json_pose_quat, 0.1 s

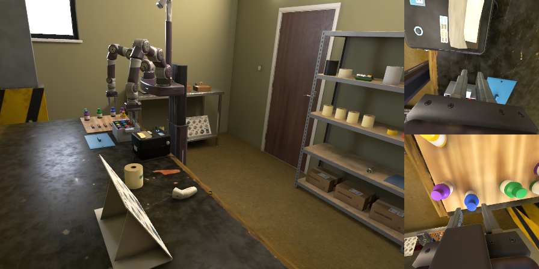R 321 -423 1007, 0 0 -100, 100 -1 0, 46. L 358 395 1082, 0 0 -100, 100 -1 0, 22. Base. Camera 833 2115 1622, -48 -81 -33, -87 49 5
{"right": {"position": [0.321, -0.423, 1.007], "rotation": [0.002, 0.710, 0.704, 0.000], "gripper": 0.046}, "left": {"position": [0.358, 0.395, 1.082], "rotation": [0.002, -0.712, -0.703, 0.000], "gripper": 0.022}, "base": [0.000, 0.000, 0.000]}

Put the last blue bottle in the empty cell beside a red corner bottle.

{"right": {"position": [0.321, -0.422, 0.992], "gripper": 0.042}}
